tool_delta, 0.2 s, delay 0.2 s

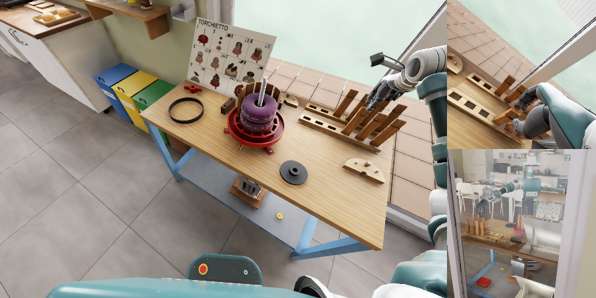R 512 397 470, -1 100 0, 55 0 84, 25, tips 15 27 124, 24 67 125, 6 67 125, -10 40 66, -21 39 59. Base. Camera 573, 0 81 58, 100 0 0

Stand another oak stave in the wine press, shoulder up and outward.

R502502517500500500491t500504500i500495500m500496500r500500500l500500500
